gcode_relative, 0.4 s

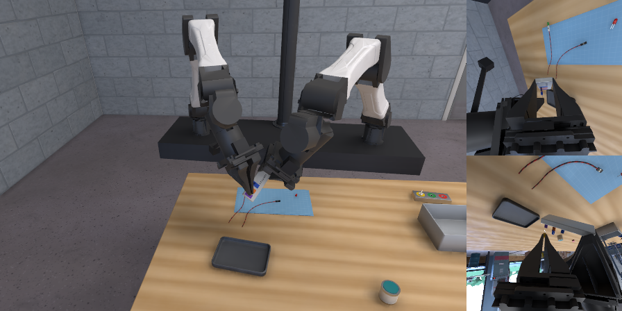R 485 -72 119, 36 49 -79, -60 78 20, 3. L 421 -36 132, -7 -59 -80, 2 80 -59, 31. Camera 1057 -3 535, -86 -16 -49, -17 99 -2

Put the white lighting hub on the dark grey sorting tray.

T1 G91 G1 X-2.0 Y-0.5 Z-0.8 A0.0 B0.7 C-0.4 S0.0
T2 G91 G1 X0.0 Y0.4 Z-0.2 A0.0 B-0.3 C-0.4 S20.9
